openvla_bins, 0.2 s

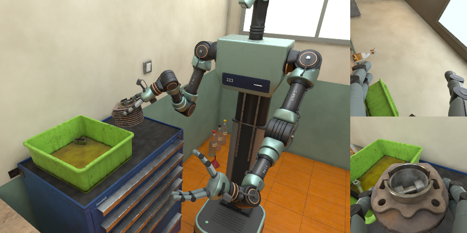R -219 -43 1134, -82 51 26, 3 -43 90, 112, tips 0 -64 147, 12 65 147, -12 65 147. L 36 180 737, -87 -39 -30, 42 -91 -3, 126, tips 0 75 145, 12 -74 147, -12 -74 147. Camera 1651, 1 -89 -46

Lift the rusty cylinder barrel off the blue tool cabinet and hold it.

133 120 96 121 106 117 196 128 128 128 128 128 128 128 128 128 128 128 128 128 128 128 255 128 128 128 128 128 128 128 128 128
